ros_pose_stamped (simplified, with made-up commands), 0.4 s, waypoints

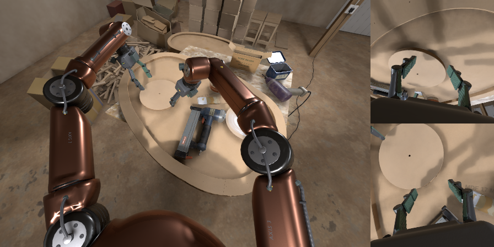R 762 269 65, 16 34 -93, 91 -42 0, 96. L 794 513 65, 6 -37 -93, 99 17 0, 97. Camera 315 30 644, 47 22 -85, 43 -90 0
right_pose: {position: {x: 0.7620, y: 0.2692, z: 0.0651}, orientation: {x: -0.828, y: -0.527, z: -0.160, w: 0.103}}
right_gripper: {position: 0.0961}
left_pose: {position: {x: 0.7941, y: 0.5130, z: 0.0647}, orientation: {x: 0.632, y: 0.752, z: -0.121, w: 0.145}}
left_gripper: {position: 0.0970}

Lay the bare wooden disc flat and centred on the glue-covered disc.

right_pose: {position: {x: 0.7288, y: 0.2870, z: 0.0654}, orientation: {x: -0.805, y: -0.562, z: -0.155, w: 0.110}}
left_pose: {position: {x: 0.7615, y: 0.5356, z: 0.0663}, orientation: {x: 0.664, y: 0.723, z: -0.128, w: 0.140}}
